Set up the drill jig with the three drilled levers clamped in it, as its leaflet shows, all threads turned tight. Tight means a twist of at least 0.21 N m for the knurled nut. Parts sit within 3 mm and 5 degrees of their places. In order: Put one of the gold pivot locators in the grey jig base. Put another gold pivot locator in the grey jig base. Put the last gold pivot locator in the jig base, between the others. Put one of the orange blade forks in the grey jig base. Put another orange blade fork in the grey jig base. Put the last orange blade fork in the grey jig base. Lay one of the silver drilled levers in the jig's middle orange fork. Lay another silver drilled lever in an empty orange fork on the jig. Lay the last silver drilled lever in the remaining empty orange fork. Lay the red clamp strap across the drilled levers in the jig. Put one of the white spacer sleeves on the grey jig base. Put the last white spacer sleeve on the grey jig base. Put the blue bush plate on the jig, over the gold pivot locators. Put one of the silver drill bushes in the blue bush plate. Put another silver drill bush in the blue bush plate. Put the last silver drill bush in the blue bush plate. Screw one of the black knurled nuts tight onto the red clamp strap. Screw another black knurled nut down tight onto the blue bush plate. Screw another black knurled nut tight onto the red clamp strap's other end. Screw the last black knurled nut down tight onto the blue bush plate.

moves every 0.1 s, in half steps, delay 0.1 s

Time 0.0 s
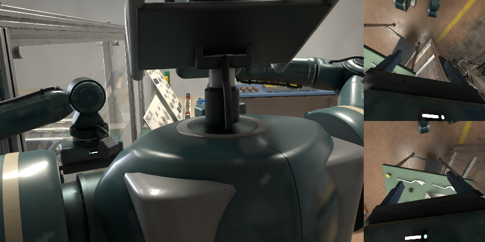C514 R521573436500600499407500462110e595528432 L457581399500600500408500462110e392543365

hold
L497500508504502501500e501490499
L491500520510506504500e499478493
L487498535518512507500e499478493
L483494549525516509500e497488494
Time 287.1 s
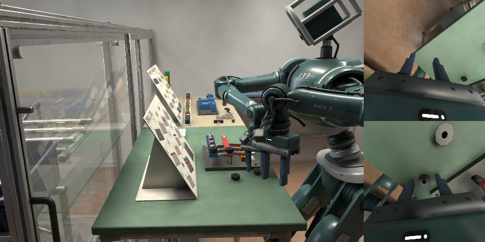C514 R564624535500600500415500553054e544556606 L556595451500600500439499579045e622547415

hold
R500500500499500501460
R500500500500500500460
R500500500500500500460
R500500500500500500460
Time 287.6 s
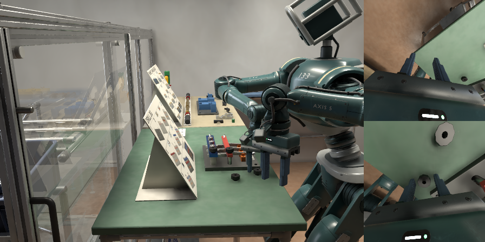C514 R564624535500600500415500553043e544556606 L556595451500600500439499579045e622547415

R500500500500500500466
hold
R500494500500492500500
R500484503500476500500
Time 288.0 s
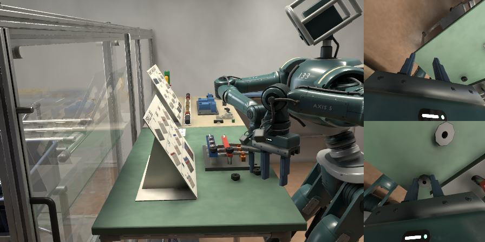C514 R564624535500600500415500553030e544556606 L556595451500600500439499579045e622547415

R498470510500466500500
R494458523500462500500
R485450542500462500500
R479448565500462500500e506458575
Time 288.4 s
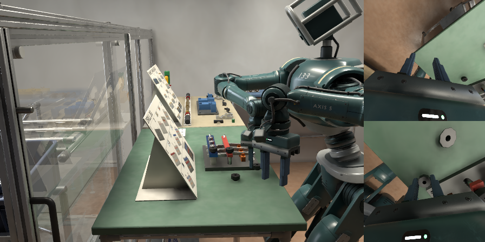C514 R563618537500600500406500533030e544553609 L556595451500600500439499579045e622547415

R474452586500462500500
R471456597501462501500 L500500500
R467462604503464500500
R467470607503464500500
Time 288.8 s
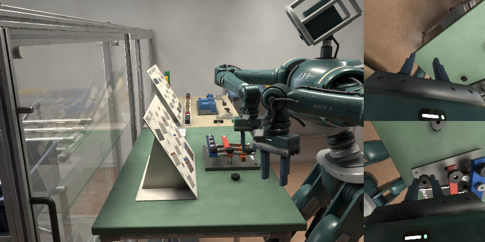C514 R558608554500600499400500506030e547545627 L556595451500600500439499579045e622548415

R467474610503462500500
R467478610501462501500
R465482608501462499500
R467486607501462499500
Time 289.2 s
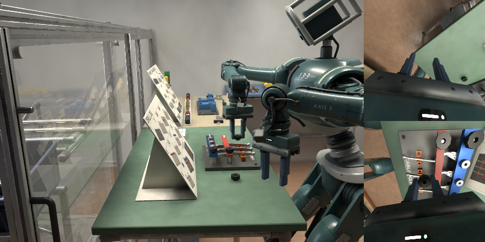C514 R551602579500600500403500476030e562543656 L556595451500600501439499579045e622548415

R470490598503462500500
R473494587501462501500
R477500572501462501500e550500541
R482506559503462500500
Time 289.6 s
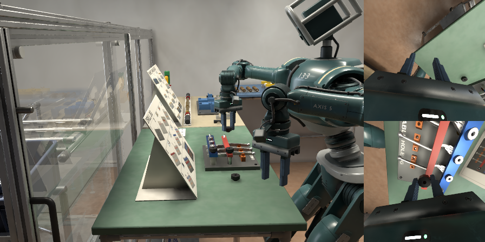C514 R545600597500600500411500454030e572544667 L556595451500600500439499579045e622548415

R486512541503466500500
R494518520500474500500
R497518506500482500500
R499512501
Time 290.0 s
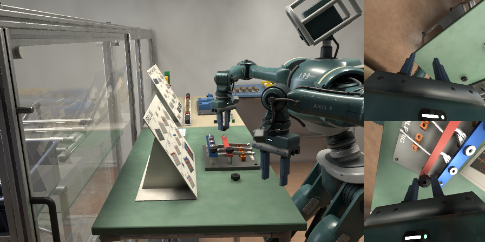C514 R543602606500600501425501434030e578545671 L556595451500600500439499579045e622548415

R500506500
R500504500
hold
hold
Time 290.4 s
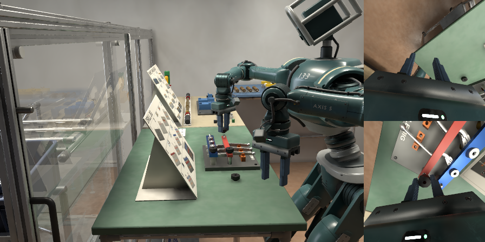C514 R543604606500600501427501431030e578546671 L556595451500600500439499579045e622548415

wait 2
R501502499
R506506497
R506508497
R503510497
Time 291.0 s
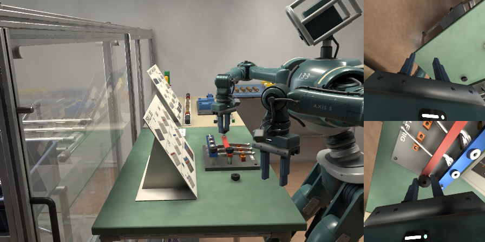C514 R543605606500600501427501431030e578546671 L556595451500600500439499579045e622548415

R500510500
R500510500
R500510500
R500508500
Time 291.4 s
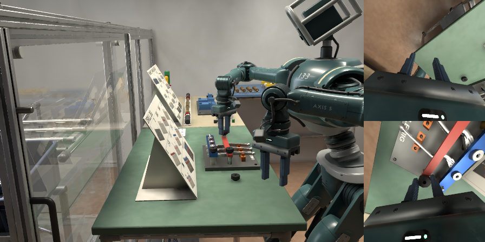C514 R543607606500600501427501431030e578547671 L556595451500600500439499579045e622548415

R500504500
R500502500499500501500
hold
hold
R500502500499530501500
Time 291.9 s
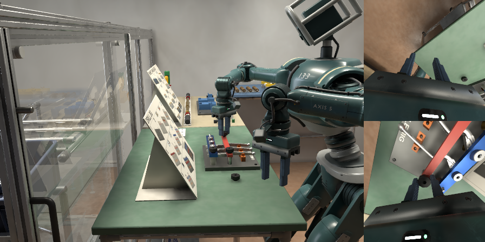C514 R543607606500600501427501431030e578548671 L556595451500600500439499579045e622548415

R500502500499564501500
R500502500499596501500e503500503
R500502500499614501500 Le499504499
R500502500500622503500e501498501
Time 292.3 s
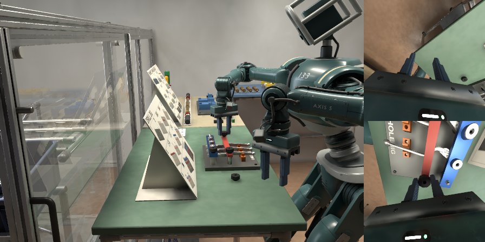C514 R543607606501600501403501475030e578548671 L556595451500600500439499579045e622547415

R501502501500624503500
R503502500500624503500
R503502500501624501500e499496499
R503502500501624501500
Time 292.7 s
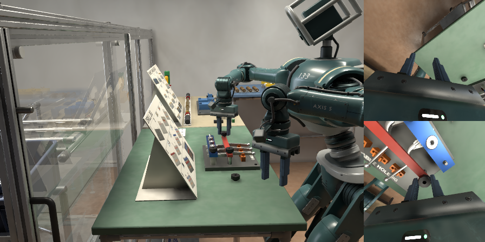C514 R543608606500600500420500559030e578548671 L556595451500600500439499579045e622548415

R503502500501624501500
R503502500501622501500
R503502500501622501500
R504502499500624500500e499498499
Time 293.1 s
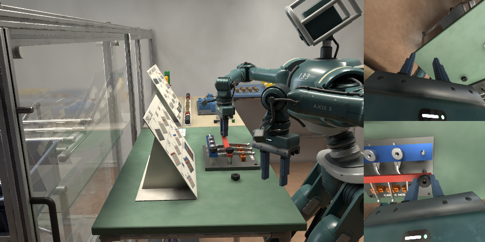C514 R543608606500600501495499600030e578548671 L556595451500600500439499579045e622548415

R504502499500624500500
R503502497500622500500
R503502497500622500500e496496496
R503502497500624500500
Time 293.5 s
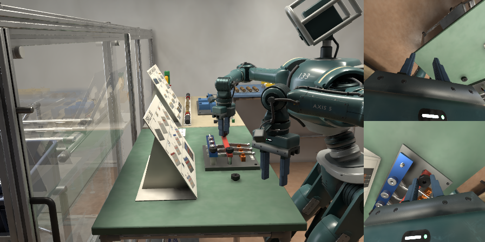C514 R543608606500600501575499567030e578548671 L556595451500600500439500579045e622548415

R503502497500620500500
R503502497497600500500
R503502497499576501500
R503502497500544500500
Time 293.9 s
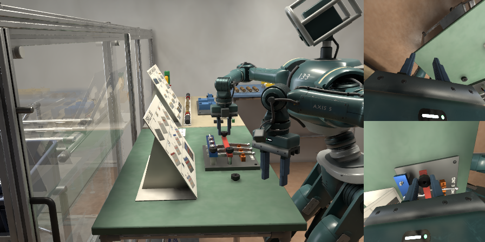C514 R543608606501600501600499495030e578548671 L556595451500600500439499579045e622548415

hold
hold
hold
R500500500500500500500
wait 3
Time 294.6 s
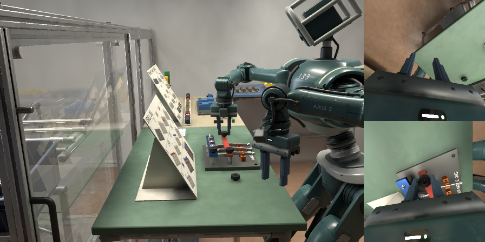C514 R543608606501600501598499481030e578548671 L556595451500600500439499579045e622548415

R500500500500500500510
R500500500500500500509
hold
hold
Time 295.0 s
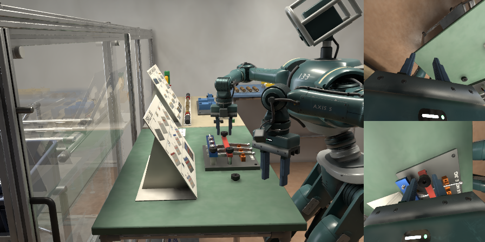C514 R543608606501600501598499481039e578548671 L556595451500600500439499579045e622548415

R500500500500488500500
R501502499500460500500
R500502497499428499500
R500500497499400499500
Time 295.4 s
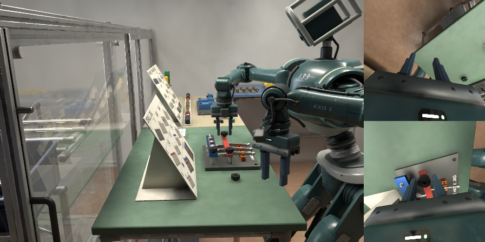C514 R543608606501600501600499500039e578548671 L556595451500600500439499579045e622548415

R500500500500386500500
R501500499500380500500e499496499
R500500500500378500500
R500500500500378500500
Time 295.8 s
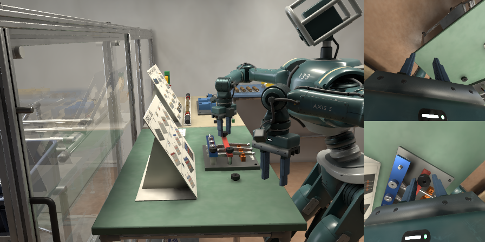C514 R543608605501600501568498573039e578549671 L556595451500600500439499579045e622548415

R500500500500378500500
R500500500500378497500e497494497
R500500500500378497500
R500500500500378500500
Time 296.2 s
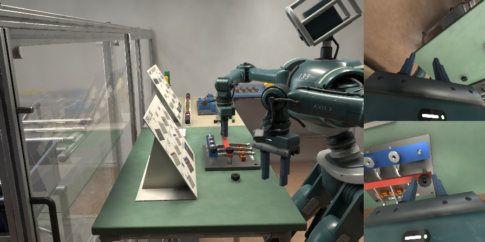C514 R543608606502600502486499599039e578549671 L556595451500600500439500579045e622548415

R500500500500378500500
R500500500499380499500
R500500500499380499500e500496497
R500500500499378499500
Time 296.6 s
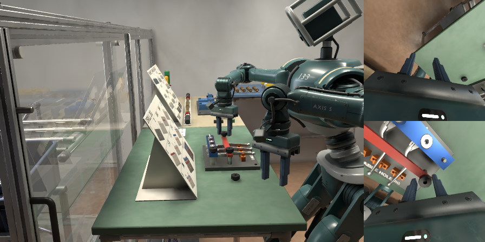C514 R543608605501600501415500553039e577549671 L556595451500600500439499579045e622549415

R500500500500378500500
R500500500500378500500
R500500500499378499500e501498501
R500500500500378497500
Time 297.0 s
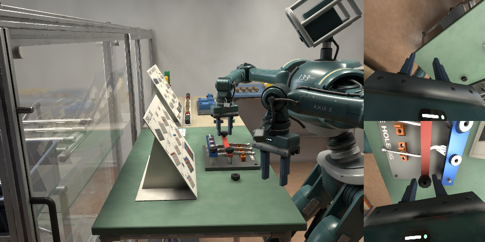C514 R543608605500600501405501468039e578549671 L556595451500600500439499579045e622549415

R500500500500378500500
R501502499500378500500
R500500500500380500500e501498501
R500500500500378497500
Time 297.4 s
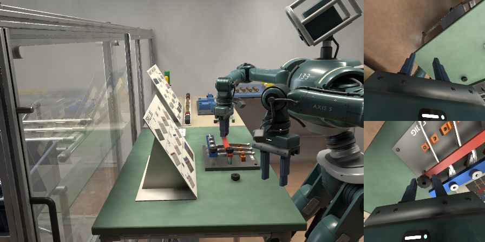C514 R543608605500600501464501407039e578549671 L556595451500600500439499579045e622548415

R500500500500378497500
R501500499499378499500e499498499 Le501500501
R500500500500386500500
R500500500500408500500
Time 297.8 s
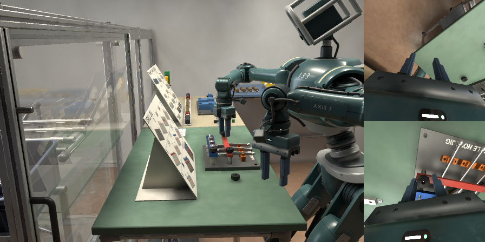C514 R544608605501600501549500413039e578549671 L556595451500600500439500579045e622548415

R500500500500436500500
R500500500500468500500
R500500500500490500500
hold
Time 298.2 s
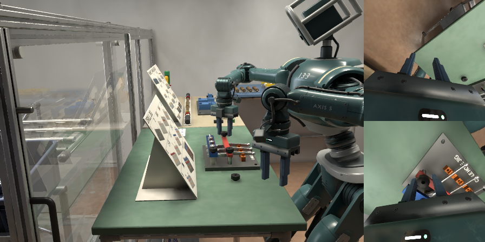C514 R544608605501600501578500438039e578549671 L556595451500600500439499579045e622548415

hold
R500500500500500500461
hold
hold
hold
